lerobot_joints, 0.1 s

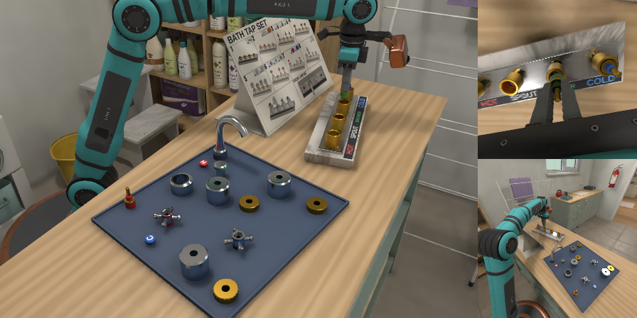R joints -3 18 76 0 86 21, 842 36 121, 0 0 -100, 32 95 0, 13. Base. Camera 567 -1078 652, -2 82 -58, 100 2 -1
{"j1.pos": -2.6, "j2.pos": 18.2, "j3.pos": 75.6, "j4.pos": 0.2, "j5.pos": 86.1, "j6.pos": 21.0, "grip.pos": 12, "forward.pos": 0.0, "left.pos": 0.0, "turn_left.pos": 0.0}

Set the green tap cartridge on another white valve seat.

{"j1.pos": -2.5, "j2.pos": 18.2, "j3.pos": 76.0, "j4.pos": 0.2, "j5.pos": 85.7, "j6.pos": 20.9, "grip.pos": 0, "forward.pos": 0.0, "left.pos": 0.0, "turn_left.pos": 0.0}
